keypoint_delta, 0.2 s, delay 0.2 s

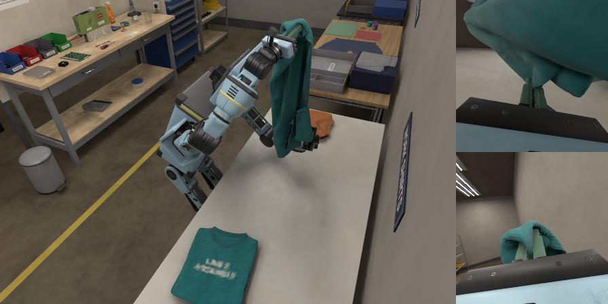R 224 372 1106, 68 -34 65, 69 -1 -72, 6. L 324 839 1103, -30 -68 -67, -25 74 -63, 2. Base. Camera 2013, -2 64 77, 100 3 0

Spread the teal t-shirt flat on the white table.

R498503495497499503503499497 L504496509501499502498505497 B500500500
